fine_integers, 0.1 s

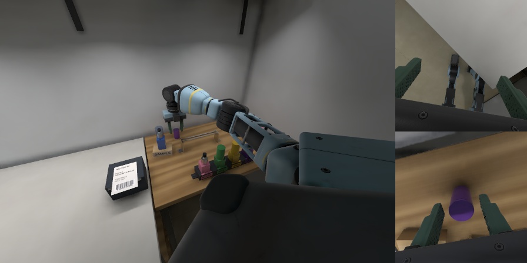R 613 -523 51, 1 0 -100, -56 -83 0, 52. L 442 134 272, 0 0 -100, 0 -100 0, 110. Head -57 34. Camera 183 -74 460, 45 -69 -57, -84 -54 0
61319,-52319,5147,-30005,9212,-81,5182,44219,13372,27210,31407,31,-5,11000,-10001,6012

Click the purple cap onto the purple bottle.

61317,-52319,4347,-30002,9209,-98,5182,44217,13375,27215,31408,49,-3,11000,-9990,6014
